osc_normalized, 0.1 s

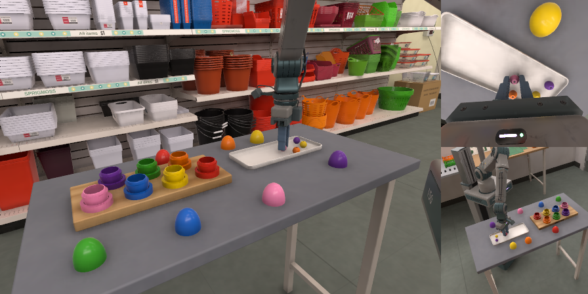R 478 -306 24, 0 0 -100, 0 -100 0, 21. Base. Camera 291 424 304, 44 -82 -36, -89 -46 -4

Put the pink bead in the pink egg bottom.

[-0.002, -0.003, 0.050, 0.000, 0.000, 0.000, 0.67, 0.000, 0.000, 0.000]
